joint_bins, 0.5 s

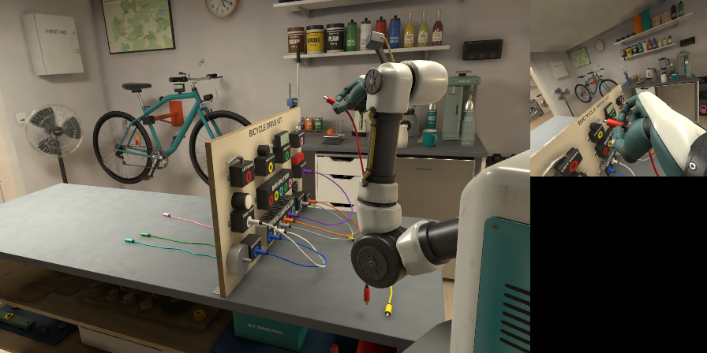R joints 53 -8 130 -22 -102 51, 515 -234 460, 80 32 -50, 51 -81 30, 1, tips 17 35 106, 20 57 108, 6 45 62, -10 43 56, -22 42 51. Torso joints 359. Base. Camera -76 390 560, 78 -56 -29, -60 -80 -5

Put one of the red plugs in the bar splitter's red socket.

106 131 78 114 142 150 0 129 123 131 127 132 131 128 128 128 128 128 128 128 128 128 128 128 128 128
